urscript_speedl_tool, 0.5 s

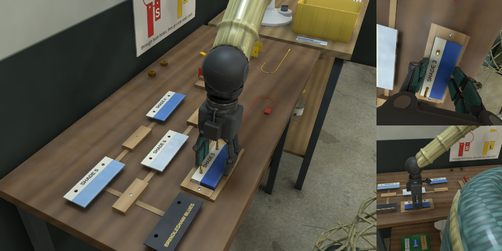R 79 546 584, 0 100 0, 89 0 -46, 55. Camera 580, 2 61 79, 100 -3 0

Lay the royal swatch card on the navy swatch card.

speedl(in_tool([-0.002, 0.001, 0.000, 0.00, 0.00, 0.00]), a=5)
rq_move(83)
